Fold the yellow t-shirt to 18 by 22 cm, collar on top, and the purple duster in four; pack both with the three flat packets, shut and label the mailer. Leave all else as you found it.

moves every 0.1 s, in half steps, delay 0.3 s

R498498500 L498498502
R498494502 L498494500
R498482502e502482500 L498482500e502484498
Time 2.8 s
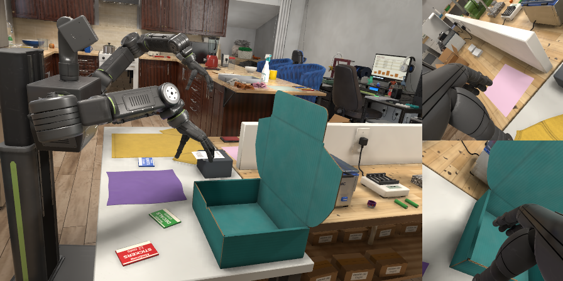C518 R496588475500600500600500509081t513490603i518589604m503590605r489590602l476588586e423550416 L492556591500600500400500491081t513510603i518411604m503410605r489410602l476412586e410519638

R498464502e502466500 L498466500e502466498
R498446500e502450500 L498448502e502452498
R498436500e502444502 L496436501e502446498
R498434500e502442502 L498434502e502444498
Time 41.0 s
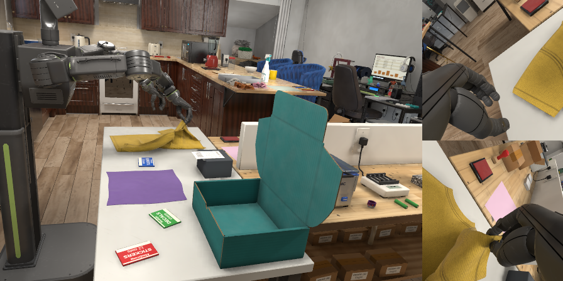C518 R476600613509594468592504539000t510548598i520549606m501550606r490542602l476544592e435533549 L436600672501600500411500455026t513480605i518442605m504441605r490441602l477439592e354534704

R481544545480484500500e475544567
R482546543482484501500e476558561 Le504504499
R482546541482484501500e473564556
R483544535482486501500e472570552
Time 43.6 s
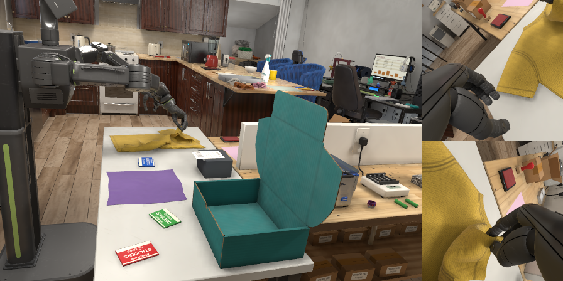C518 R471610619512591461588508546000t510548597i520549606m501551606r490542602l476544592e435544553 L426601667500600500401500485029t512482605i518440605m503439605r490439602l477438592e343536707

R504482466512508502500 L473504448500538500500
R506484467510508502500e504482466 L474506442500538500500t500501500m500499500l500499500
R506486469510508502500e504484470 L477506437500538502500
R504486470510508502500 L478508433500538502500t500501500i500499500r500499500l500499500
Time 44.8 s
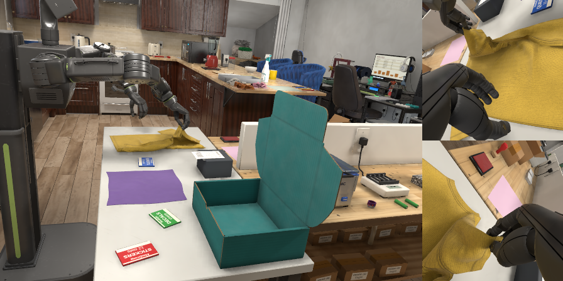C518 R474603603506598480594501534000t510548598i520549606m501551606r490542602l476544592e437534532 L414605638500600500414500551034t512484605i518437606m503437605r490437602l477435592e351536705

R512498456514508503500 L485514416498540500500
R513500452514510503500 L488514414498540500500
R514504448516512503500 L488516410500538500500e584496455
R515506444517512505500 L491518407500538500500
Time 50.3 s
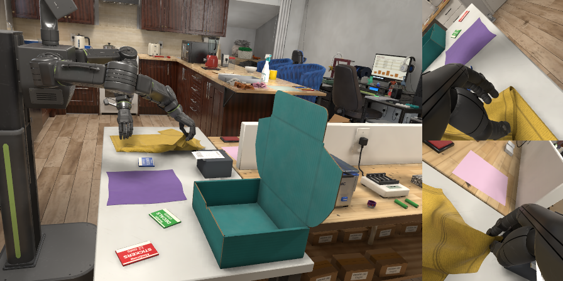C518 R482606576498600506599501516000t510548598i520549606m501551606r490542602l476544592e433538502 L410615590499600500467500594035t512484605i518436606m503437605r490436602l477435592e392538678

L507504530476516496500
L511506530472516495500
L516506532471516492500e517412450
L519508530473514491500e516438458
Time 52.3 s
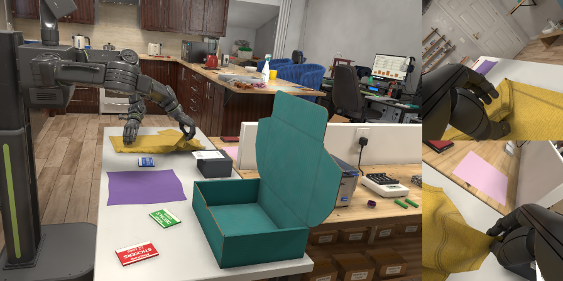C518 R482606577498600506599501516000t510548598i520549606m501551606r490542602l476544592e433538503 L415625592501591458496542591034t512484605i518437606m503437605r490437602l477435592e392542677

Lt500500499
hold
hold
Lt500498500i500502500r500505500l500504500
Lt501484497i500509498m500504499r500506500l500507500
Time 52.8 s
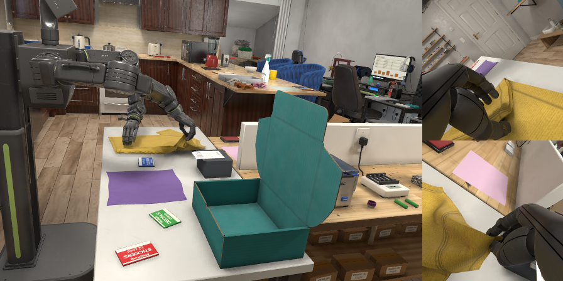C518 R482606577498600506599501516000t510548598i520549606m501551606r490542602l476544592e433538503 L415625592501591458496542590034t513484604i518437606m503437605r490437602l477435592e392542677

L498500500t500497501i500503500m500503500r500502500l500503500
Lt501486497i500508498m500505499r500504500l500505500
Lt499504502i500499501m500500501r500501500l500501500
L498500502t500499500i500501500m500501500r500503500l500503500
Lt501490497i500506499m500503499r500504500l500504500
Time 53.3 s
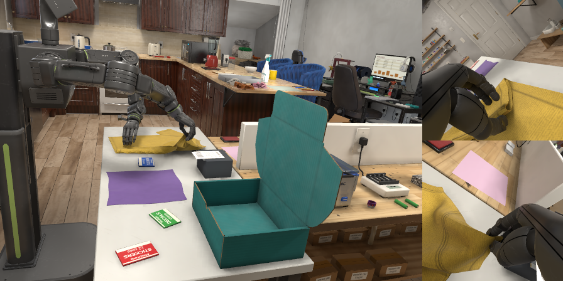C518 R482606577498600506599501516000t510548598i520549606m501551606r490542602l476544592e433538503 L415625592501591458496542590021t513475603i518443605m503440605r490442602l477440592e392543677

L498502502t500500501i500502500m500504500r500502500l500502500
Lt500493498i500503499m500502499r500503500l500503500
Lt502482493i499509497m500506499r500503500l500503500
Lt504471485i499516494m500508497r500504500l500504500
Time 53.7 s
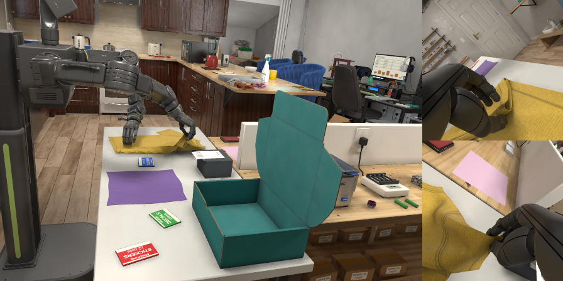C518 R482606577498600506599501516000t510548598i520549606m501551606r490542602l476544592e433538503 L415625592501591458496542590017t513473603i518445605m503442605r490444602l477443592e392543678

L496500501t504471482i499517493m500510497
Lt503479486i499516493m500508497r500503500l500503500
Lt504481487i500518492
L498500502t505481487i501520492m501505499r500503500l500503500
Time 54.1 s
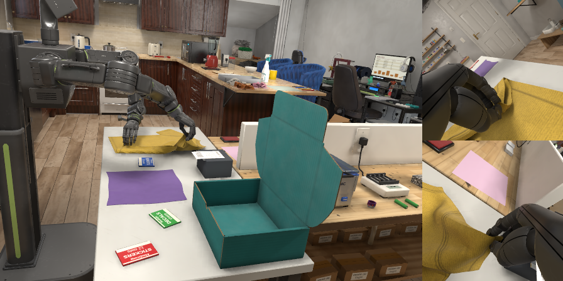C518 R482606577498600506599501516000t510548598i520549606m501551606r490542602l476544592e433538503 L415625592501591458496542590000t514458599i517452603m503448603r490448602l476447592e392543678

L498500502t500515508i504499502m500498504r500501500l501500500
Lt500516507i503501501m500498503
L498500502t500503503i500502499m500498501r500502500l500502500
Lt500504502i500501500m500501500
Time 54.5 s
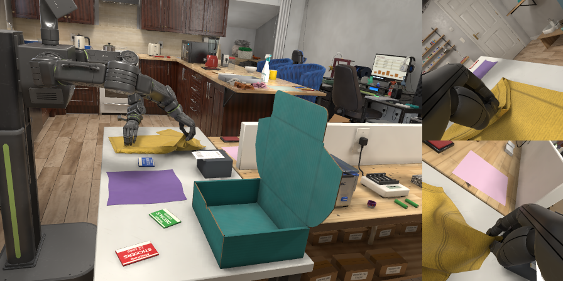C518 R482606577498600506599501516000t510548598i520549606m501551606r490542602l476544592e433538503 L414625592501591458496542590000t513454598i516451604m504453602r490452602l476450592e392543678

Lt500498501i500503500m500504500r500505500l500506500
Lt500500502i500502501r500506500l500506500
L498500500t500497501i500504501m500504501r500506500l500506500
Lt500495500i500504500m500504500r500506500l500505499
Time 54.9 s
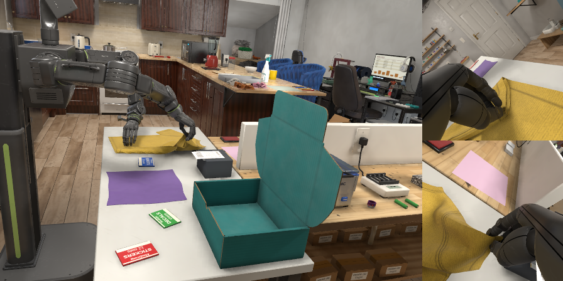C518 R482606577498600506599501516000t510548598i520549606m501551606r490542602l476544592e433538503 L414626592501591458496542590000t513463603i517452604m503452604r490453602l477451592e392543678

Li500506499m500505500
Li500507498m500506500
Ll500501500
Lt501490497i500505498m500503498
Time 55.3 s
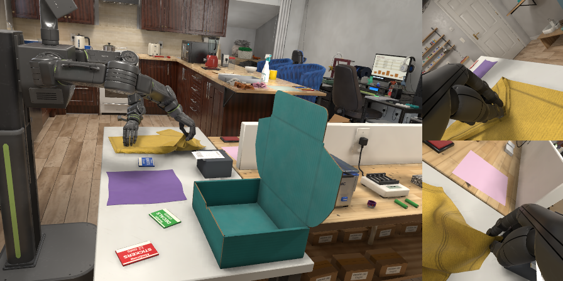C518 R482606577498600506599501516000t510548598i520549606m501551606r490542602l476544592e433538503 L414626592501591458496542590000t513463605i517454606m503456606r489460603l476458592e392543678

Lt503472488i499513494m501506495
Lt506459475i498521489m502510493
Lt508456468i496524486m502512492
Lt507468474i495519489m501510494
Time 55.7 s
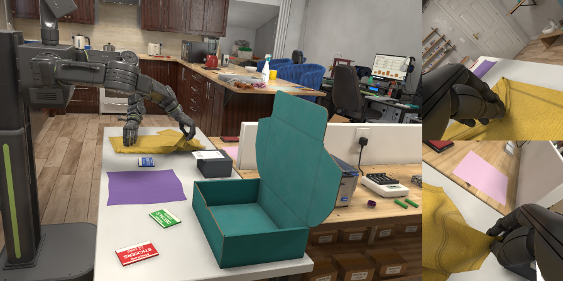C518 R482606577498600506599501516000t510548598i520549606m501551606r490542602l476544592e433538503 L414626592501591458496542590000t512464606i518457606m503460606r489462603l477460591e392543678

Lt508478481i497519489m501505497
Lt508481484
hold
hold
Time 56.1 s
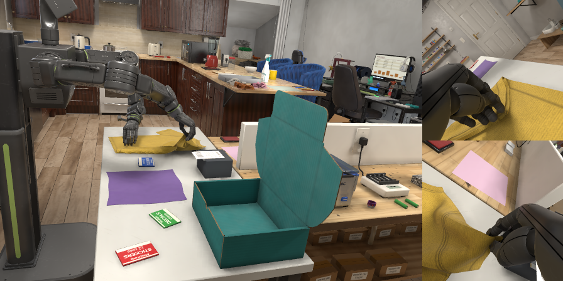C518 R482606577498600506599501516000t510548598i520549606m501551606r490542602l476544592e433538503 L414626592501591458496542590000t511441595i518462603m504467601r489462603l477460591e392543678

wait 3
Lt502523509i500496502m499492504r500496500l500496500
Lt502523508i500495502
Lt506488491i498514493m500502499r500500499l500501500
L498502500t507477482i497522487m500505497r500502500
L498506500t507477483
L498508498t506479484m500504497
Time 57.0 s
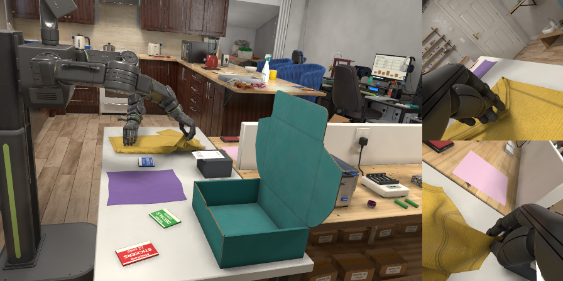C518 R482606577498600506599501516000t510548598i520549606m501551606r490542602l476544592e433538503 L414626592501591458496542590000t511445597i518458605m504467601r490460602l477458591e392543678

L498508498
L498506498
hold
hold
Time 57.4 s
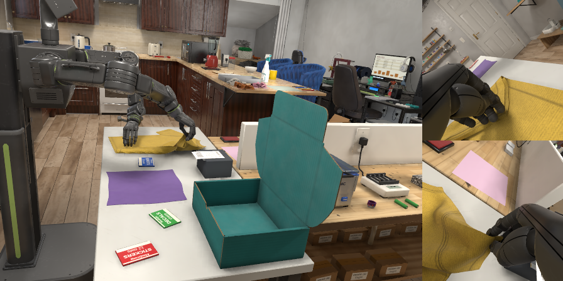C518 R482606577498600506599501516000t510548598i520549606m501551606r490542602l476544592e433538503 L414627592501591458496543590000t511442596i518463603m504467601r490462602l477461591e392544678

Lt508479483
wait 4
R494496511498498500500
R490492522492494499500 L498500500500502500500
R485486538486492497500 L496500499
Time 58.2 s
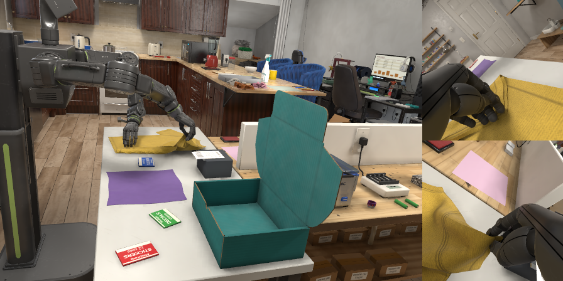C518 R482606577498600506599501516000t510548598i520549606m501551606r490542602l476544592e433538503 L414627592501591458496542590000t511442596i518463603m504467601r490462602l477461591e392545677

R481484549483488495500
R479486557479486494500 L494500501
R479488559479486494500 L494500501500502500500
R479490559477486494500 L492500500
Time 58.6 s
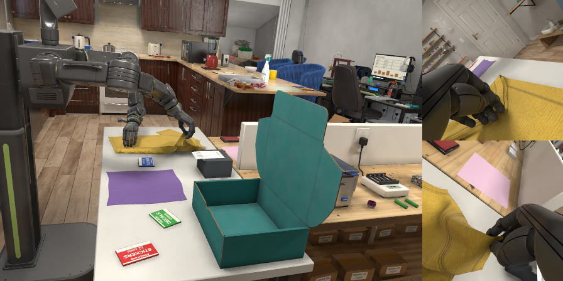C518 R481605580499600502598501519000t510548598i520549606m501551606r490542602l476544592e434537506 L414627592501591458497542590000t511442596i518463603m504467601r490462602l477461591e392545677

R479494557477486494500 L492500500
R479496555477484494500 L492500500
R480498553478484496500 L491500502500502500500
R482504554478484496500 L491500502
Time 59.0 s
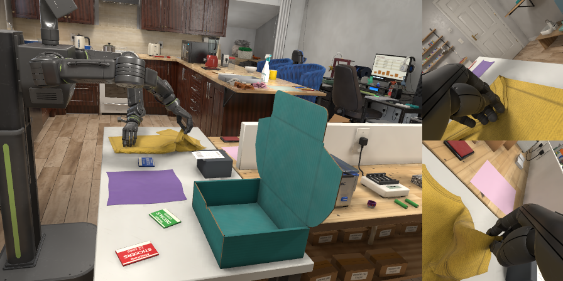C518 R478603591503599487596500528000t510548597i520549606m501551606r490542602l476544592e437534519 L413627592500591458498542590000t511442596i518462603m504467601r490462602l477461591e392544677

R484508552478486498500 L489500502500504500500
R488516551478484498500 L489500502
R488520551478484498500 L487500504500504500500
R491524549478484498500 L487500504
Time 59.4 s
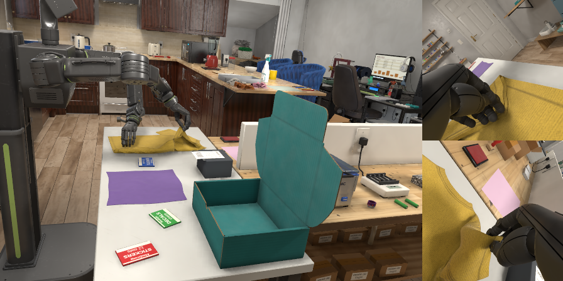C518 R475604599507597475593502536000t510548597i520549606m501551606r490542602l476544592e438534531 L412627592500591457499543590000t511442596i518462603m504467601r490462602l477461591e392544678

R491524547476484498500 L485500503500504500500
R492526545476484498500 L485500503
R490526543478484500500 L486500501500504500500
R490526543478484500500 L486500501500504500500
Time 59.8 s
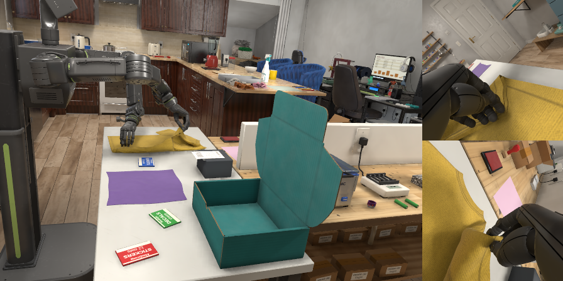C518 R474607607510593464590507543000t510548597i520549606m501551606r490542602l476544592e437536543 L410627593499591457500543591000t511442596i518462603m504467601r490462602l477461591e392544678

R490526541480484500500 L486500501500504498500
R493526535480486500500 L487500502500504498500
R494526529484488501500 L487500502500504500500
R496520524486490501500e485534538 L490500500
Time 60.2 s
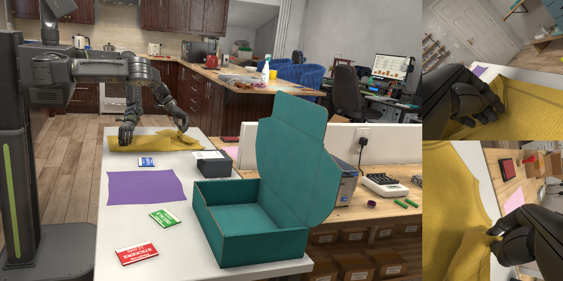C518 R473611613514588454586512549000t510549597i520549606m501551606r490542602l476544592e435538551 L409627593498590457502543590000t511442596i518462603m504467601r490462602l477461591e392543678

R495516517489492502500e489532526 L492500500
Re493520515 L494500499500502500500
hold
hold
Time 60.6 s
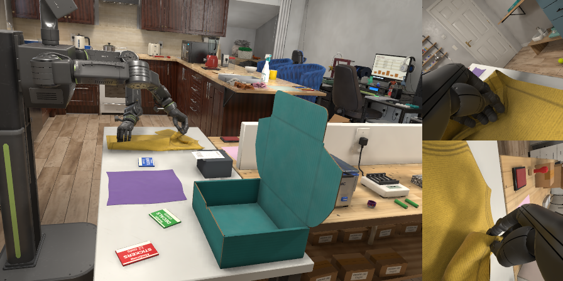C518 R472615618516583446582519554000t510549597i520549606m501551606r490542602l476544592e432544561 L407627594498590457504543590000t511442596i518462603m504467601r490462602l477461591e391543679

hold
hold
hold
hold
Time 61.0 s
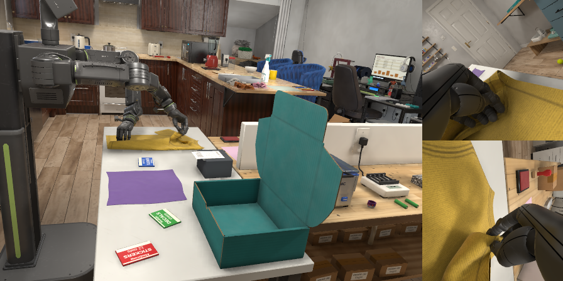C518 R472616619517582445582520554000t510549597i520549606m501551606r490542602l476544592e431545561 L407627594497590457505543590000t511442596i518462603m504467601r490462602l477461591e391543679

R499498496
hold
hold
hold
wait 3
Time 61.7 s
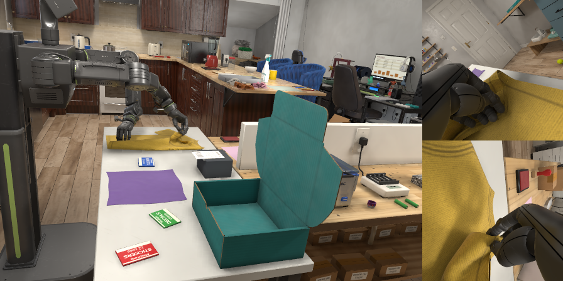C518 R472616618517582445582520554000t510549597i520549606m501551606r490542602l476544592e432545561 L407627594497590457505543590000t511442596i518462603m504467601r490462602l477461591e391543679

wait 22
Rt507519486i496477489m503486493r500501500e500510498
R498498500t505507497i497485494m503491496r500503500l500503500
Rt503486505i498499498m502500498r500507500l500508500
R498498502t502481507i498500500m501499499r500507500l500506500
Rt503471507i497506499m501504498r500510500l500508500e500516502
R498498502t504476506i497503500m501500499r500504500l501504500
Rt502483502i498508500m500506500r500508500l500507500
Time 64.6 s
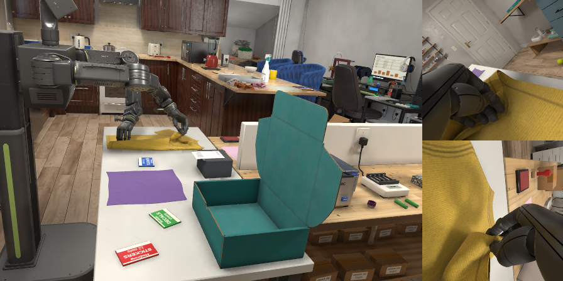C518 R472616619517582445582520554000t510548598i520549606m503551606r490545602l476547592e432545561 L407627594497590457505543590000t511442596i518462603m504467601r490462602l477461591e391543679

R498498500t500498500i500503500m500502500r500503500l500504500
R496496501t499497499i500508500m500508500r500508500l500508500
Rt499495500i500513500m500513500r500510500l500511500
Rt499493500i500514500m500514500
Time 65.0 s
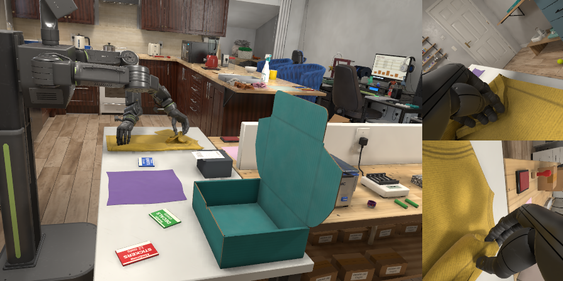C518 R472616619517582445582520554021t514520605i517554605m504554605r490553602l477555592e432547561 L407627594497590457505543590000t511442596i518462603m504467601r490462602l477461591e391543679

R498498500i500511499m500510499r500506500
Rm500505499
hold
Ri500499500m500499500
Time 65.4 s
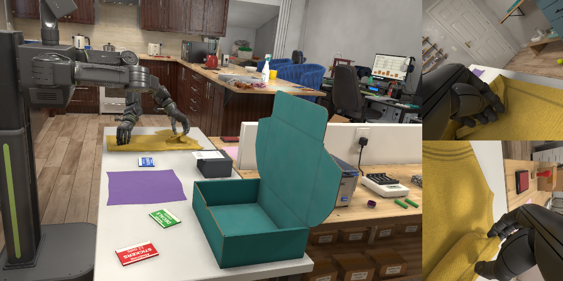C518 R472615619517582445582520554042t512514605i517568605m503569605r490565602l476567592e432547561 L407627594497590457505543590000t511442596i518462603m504467601r490462602l477461591e391543679

Ri500498501
Ri500497501m500495501
R498494500502500500500i500496501
R496484501506500501500i500496500m500496501
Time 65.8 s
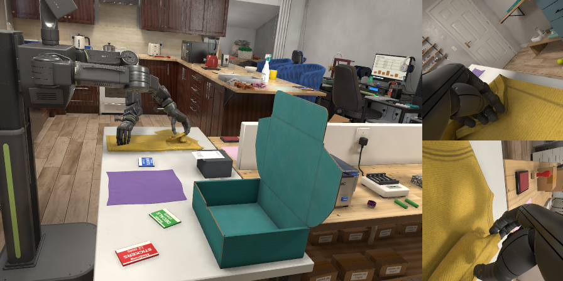C518 R472615620517582445582520554046t512513605i517571604m503571604r489566602l476568592e431547561 L407627594497590457505543590000t511442596i518462603m504467601r490462602l477461591e391543679

R493476503510502502500m500498500e504480489
R491472504514504501500e506472489
R491470504514504501500e504472489
R491470504514504503500
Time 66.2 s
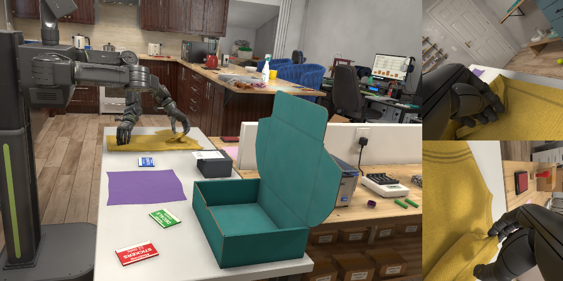C518 R472614620516583447582519555041t512513605i517567605m503566605r489566602l476568592e432546561 L407627594497590457505543590000t511442596i518462603m504467601r490462602l477461591e391543679

R491476502512502502500
R496484501508502501500
hold
R498496498
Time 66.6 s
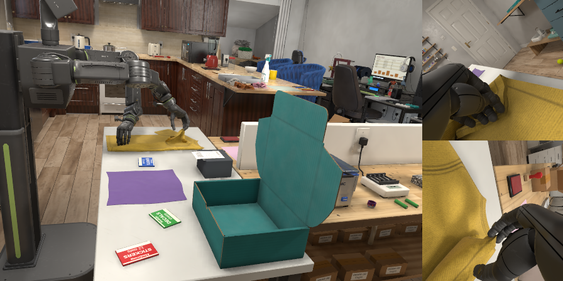C518 R470609621514587454583515554041t512513605i517566605m503566605r489566602l476568592e433541558 L407627594497590457505543590000t511442596i518462603m504467601r490462602l477461591e391543679

hold
hold
hold
hold
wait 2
